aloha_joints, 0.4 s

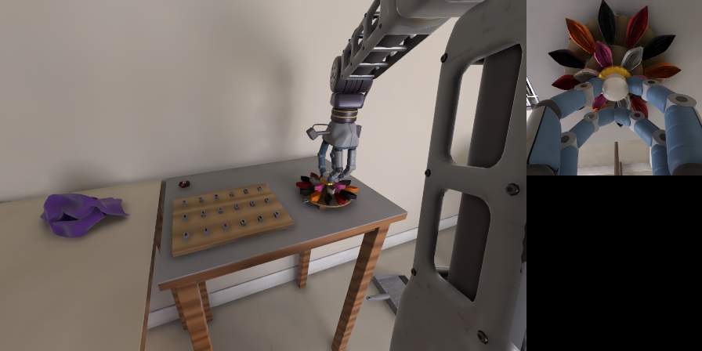R joints 24 12 101 0 66 -18, 759 -197 68, 0 -1 -100, 100 -10 1, 20, tips 18 -17 146, 18 19 147, -18 5 142, -18 -6 142. Torso joints 125. Base. Head -19 28. Camera 328 160 344, 83 -29 -47, -33 -94 0
[0.412, 0.207, 1.770, -0.004, 1.158, -0.315, 0.16, 0.018, -0.017, 0.146, 0.018, 0.019, 0.147, -0.018, 0.005, 0.142, -0.018, -0.006, 0.142, 0.125, 0.000, 0.000, 0.000, -0.334, 0.489]

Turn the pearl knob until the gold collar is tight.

[0.409, 0.174, 1.813, 0.002, 1.149, 0.636, 0.04, 0.018, 0.001, 0.139, 0.018, -0.008, 0.135, -0.018, -0.007, 0.135, -0.018, 0.006, 0.136, 0.125, 0.000, 0.000, 0.000, -0.334, 0.489]
